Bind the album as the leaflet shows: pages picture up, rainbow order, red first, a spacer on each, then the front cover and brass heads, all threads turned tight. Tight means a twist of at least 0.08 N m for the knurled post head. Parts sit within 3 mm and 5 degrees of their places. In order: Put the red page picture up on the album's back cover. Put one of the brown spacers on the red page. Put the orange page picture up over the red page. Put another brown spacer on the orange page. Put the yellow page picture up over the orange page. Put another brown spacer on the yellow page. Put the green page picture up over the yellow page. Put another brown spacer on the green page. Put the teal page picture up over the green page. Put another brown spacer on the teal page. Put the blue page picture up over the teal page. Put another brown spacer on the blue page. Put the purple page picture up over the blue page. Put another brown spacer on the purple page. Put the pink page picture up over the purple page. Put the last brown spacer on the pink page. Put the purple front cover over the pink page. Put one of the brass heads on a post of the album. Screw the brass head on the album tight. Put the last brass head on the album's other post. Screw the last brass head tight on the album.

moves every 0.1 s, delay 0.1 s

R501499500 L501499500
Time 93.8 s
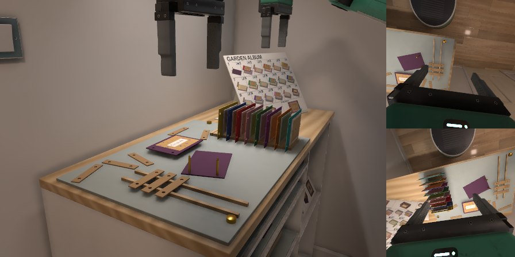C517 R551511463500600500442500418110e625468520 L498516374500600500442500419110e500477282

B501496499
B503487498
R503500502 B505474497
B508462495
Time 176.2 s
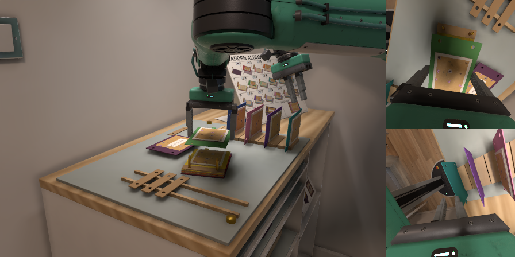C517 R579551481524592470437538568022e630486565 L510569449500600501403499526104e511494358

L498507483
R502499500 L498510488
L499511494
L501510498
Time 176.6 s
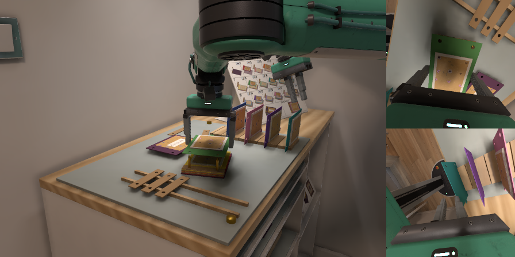C517 R579551481524592470437538568022e630486565 L509573443501600500403501525104e512496352

L502512500
L502514500
L501515500
L501513500
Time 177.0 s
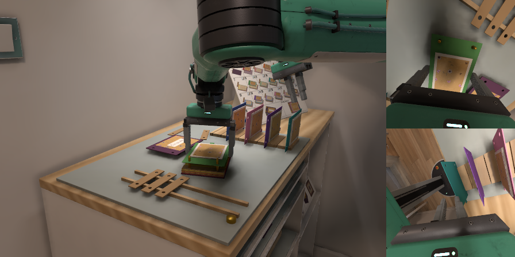C517 R579551481524592470437538568022e630486565 L509579443500600500403500525104e512499352

L502507500
L502501500500500500500
hold
hold
L501499500499500500510
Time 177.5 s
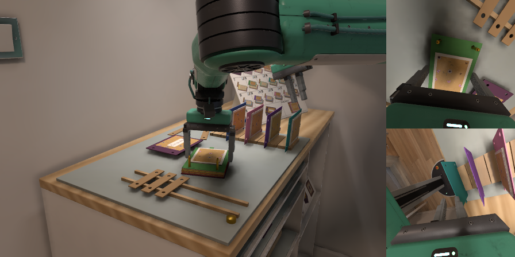C517 R579551481524592470437538568022e630486565 L509581442500600500403500525104e512500353

hold
hold
hold
R502500500501499501500 L501495500e499495503
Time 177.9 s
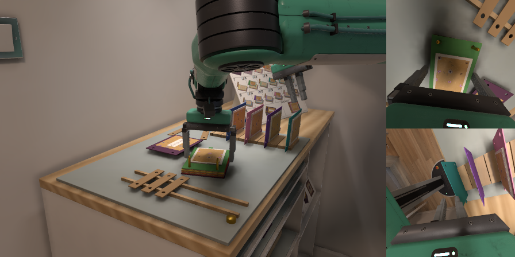C517 R579551481524592470437538568022e630486565 L509581442500600499403501525110e512500353

R502501501503498503500 L501487500
R503502503506495506500 L497482497500496500500
R504503504509492509500 L491483492500489500500
R504503504510491511500 L486485488500484500500
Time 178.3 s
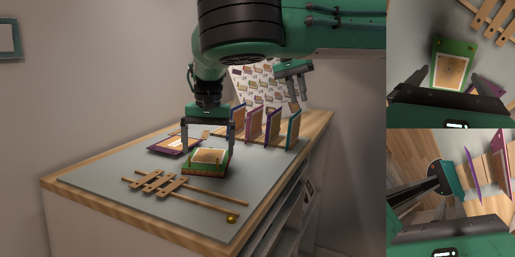C517 R580552482519596478431529566022e630484565 L507576442501600499402501521110e512498352

R505503505510490511500 L483487486500482500500
R504503505510491511500 L482489487500482500500
R504503505509492510500 L482490487500482501500
R503502504507493508500 L482492487500482501500
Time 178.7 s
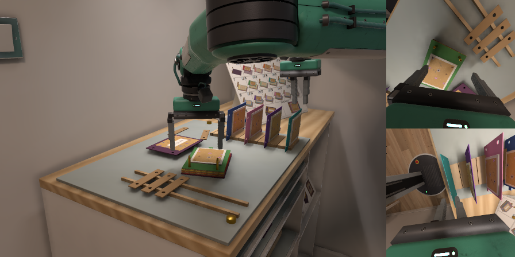C517 R581554484505600494419507559022e629478563 L499571436501600500400501494110e514497347

R503501502505495506500 L482494486500482500500
R502500501 L482496486500482500500
R502499501501499501500 L482497486499482501500
R501499501 L481498485499482501500e502498497
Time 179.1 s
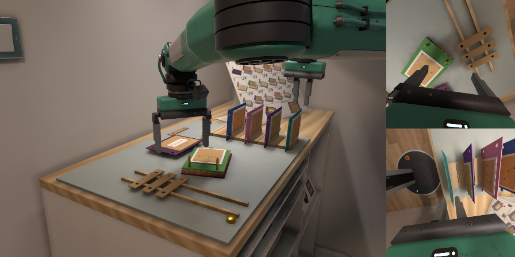C517 R581555485498600501416498554022e629475562 L491569430501600500406501466110e516497342

Re501498498 L482498485500482500500e502497496
L481499486500482500500
L482502486500482501500
L482505486499482501500
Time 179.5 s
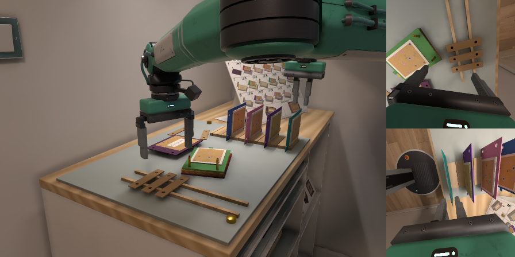C517 R581554485498600501415498553022e630474562 L482569424501600500419500442110e518497340

L482506486499483501500
L484506487500483501500
L485506487500484500500
L488505490500488500500
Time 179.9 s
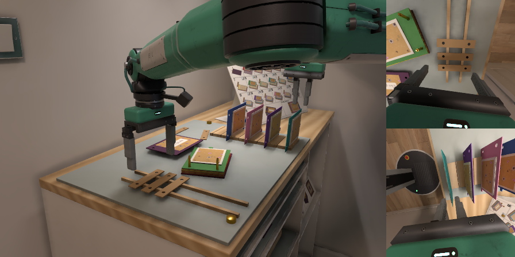C517 R581555485498600501416498553022e630475562 L473573418500600499437500422110e518498338

L493503495500492501500
L497501497500496501500
L500499499500498500500
hold
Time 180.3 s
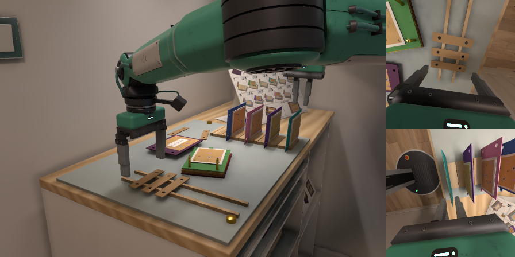C517 R581555485498600501416498553022e630475562 L470574415500600499446500416110e518499338

hold
L501499500
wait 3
R502506500 L503504502
R502514501 L505510504
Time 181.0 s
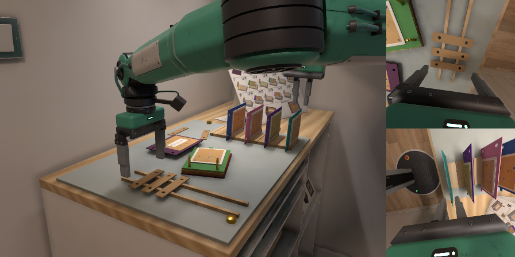C517 R581555485498600501416498553022e630475562 L470575415500600500446500416110e518499338

R501520501 L504515504500500501500
R501522501 L503516502e497501506
R501518501 L502513500
R502512500 L501507500
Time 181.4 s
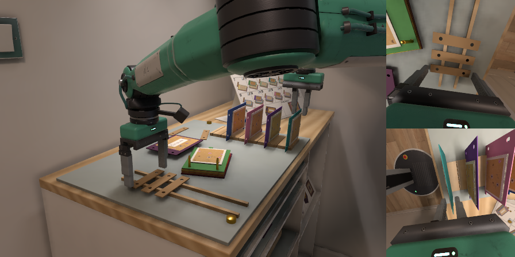C517 R581564485498600501415498553022e628479562 L471582417500600499446499416110e517500340

hold
R502501500
hold
hold
hold
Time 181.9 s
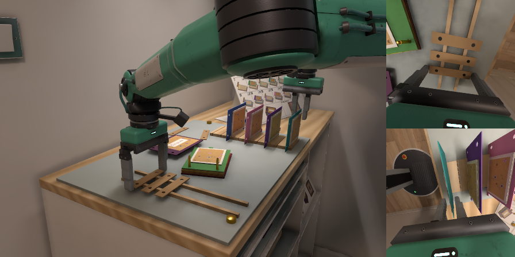C517 R581566485498600501415498553022e627481562 L471583417500600500446499416110e517500340

hold
R501499500500500501478 L502499500500500500489
hold
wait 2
R502495500 L501494500500501500493
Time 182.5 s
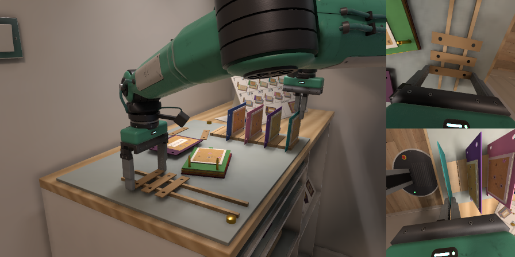C517 R581566485497600501415497553004e627481562 L471583417500600500446500416105e517500340

R502486500 L501485500500501500504
R501475500500501499500 L505479502500503500500
R501468498498502497500 L510478504500509500500
R500471496495504495500e505490500 L513480506500515500500
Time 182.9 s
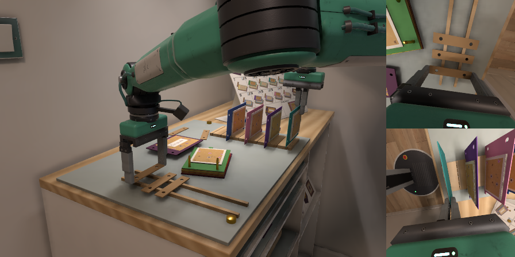C517 R581560485498600501416498554004e628478562 L472578417500600500444500417104e518499339

R499484494492507492500 L516484508500518500500
R498494493490509489500 L517487508500518500500
R499496492490510488500 L517488508500518500500
R499495492490510489500 L518488508500518500500
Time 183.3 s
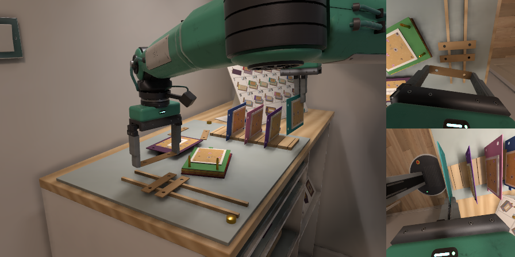C517 R580553483509599490422514561004e629478563 L478571420499600500425500434104e519498337

R498495491490509490500 L518489508500518500500
R498495491489509490500 L519491508500518499500e499496502
R498495492489510490500 L520493509500518499500e498496504
R498495492489510491500 L520494510500518500500e498496504
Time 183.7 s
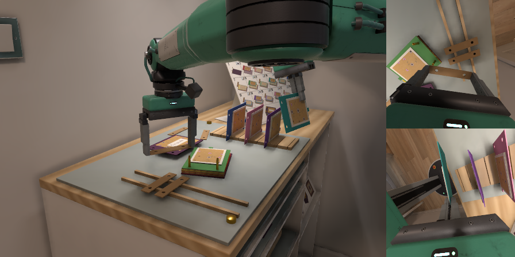C517 R579551479523593472436536568004e628484564 L485567423500600500410500457104e519497337

R497495492488510491500 L520495510500518500500
R497494492487509491500 L520496509500518500500
R497494491487509492500 L520498509500518500500
R496494491487510493500 L520500509500519500500
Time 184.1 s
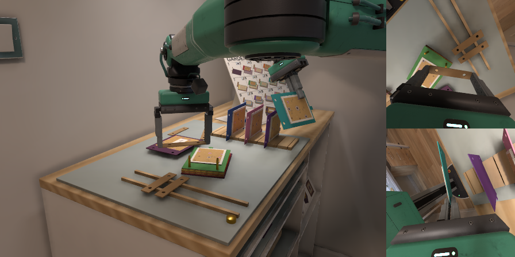C517 R577548475530582452453557567004e629492566 L494565427500600500401500483104e519496338

R496493492487510493500 L520502509500518499500
R496494492487509493500 L519504508500517499500
R496494493488508494500 L518505508501516500500
R497495494490507496500 L514504506501513500500
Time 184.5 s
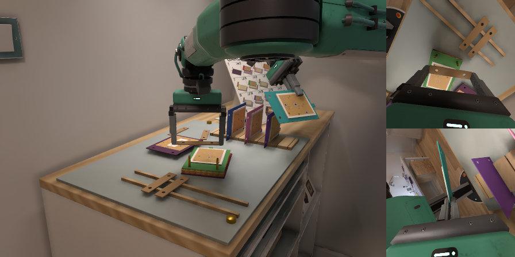C517 R575546472530568433469574560004e631501568 L502567431500600500401500511104e518496340

R499497496494505498500 L510501504500509500500
R501498498497502499500 L506500502
L504500501500502500500
R501499500499500500500
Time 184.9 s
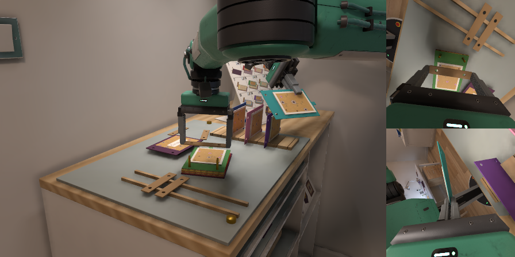C517 R574545470528559424477581554004e633506569 L506568432500600500403500525104e517497341

hold
R502499500
hold
hold
hold
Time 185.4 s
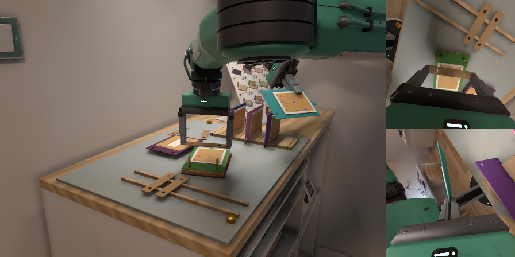C517 R574545470528558424477581554004e633506569 L506568433500600501403500526104e517497341

L499500492e502499497
L497502485e506498488
L497506484
L498508487
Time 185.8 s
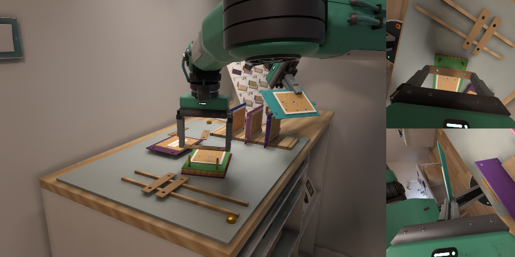C517 R574545470528558424477581554004e633506569 L505569428500600501403500526104e518496338

L500510493
L501510498
L501512501
L501514501
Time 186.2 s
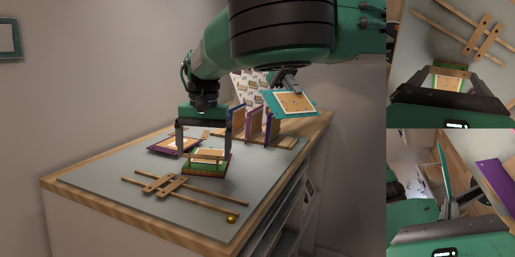C517 R574545470528558424477581554004e633506569 L504574426500600501403500526104e520498336

L501514500
L502512499
L502506499
hold
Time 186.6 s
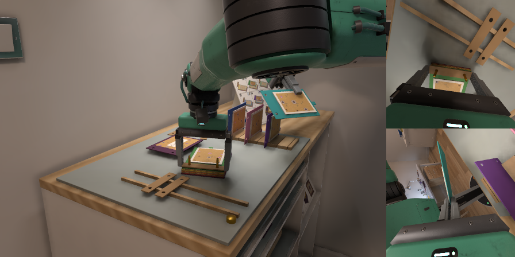C517 R574545470528558424477581554004e633506569 L504580426500600501403500526104e519500337

L501499500
hold
hold
hold
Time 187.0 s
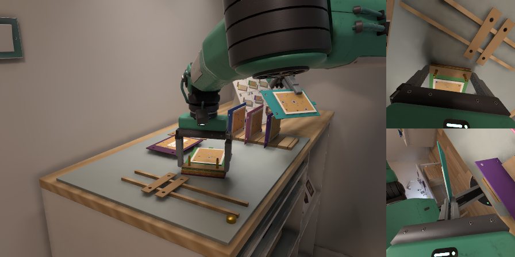C517 R574545470528558424477581554004e633506569 L504580426500600501403500526104e519500337

L501499500500499500510
hold
L501499500500500500500
hold
R501498499499501500500 L502494500
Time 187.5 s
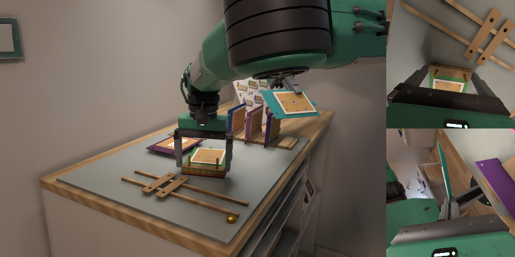C517 R574545470528558424477581554004e633506569 L504580426500600501403500526110e519500337

R500497498496503499500 L502486500500501500500
R498496497493505497500 L502473501500505500500
R496495495489507496500e507515503 L504460503500511500500
R495494493486509496500 L505451503500516500500
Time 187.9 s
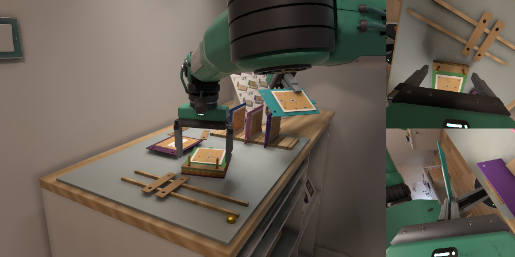C517 R573544469525552418482586548004e634509569 L505572426501600501405500531110e520499335

R495493493486510497500 L506448503500517500500
R495492493486509497500 L506449503500517500500
R494492494485509497500 L506449503499517500500e499484505
R494493493485510498500 L509452505499517500500e498483507
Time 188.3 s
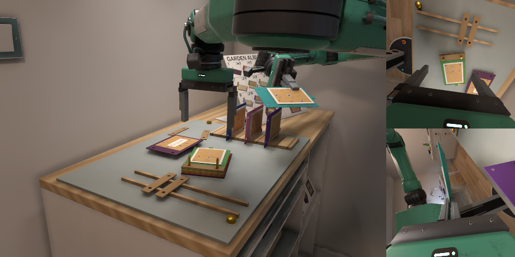C517 R570541465515531406492595531004e638518570 L507550427500600501416500554110e521494334

R494493493485510498500 L513456508500518500500e497485509
R494493495485509498500 L517461510500518500500
R495494496487508498500 L521466512500517500500
R497495497490507499500 L526472516500518500500
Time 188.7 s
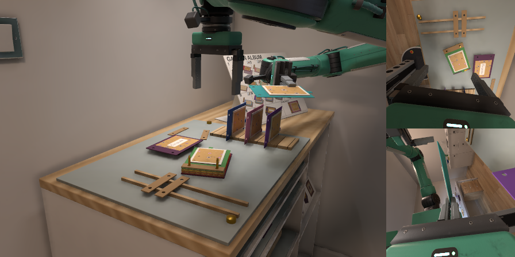C517 R566538463502509400499600509004e643530570 L512532430500600501434500575110e520487337

R498496498493505500500 L530478519500518500500
R500497499496502500500 L535484522500517500500e492484525
R501498499 L539488525500517500500e491484529
L542492526500517500500e491485533
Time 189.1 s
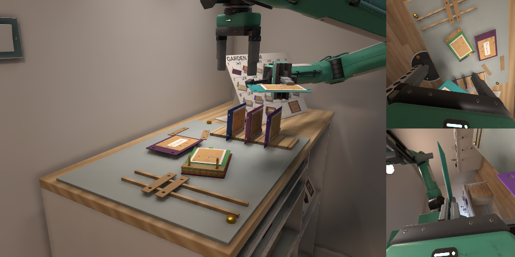C517 R565537462496500400500600500004e646537569 L526523439500600500456500590110e517481345

L544495526500517499500e491486536
L545497527500517499500e492485539
L544499526500517500500
L538507523500517500500
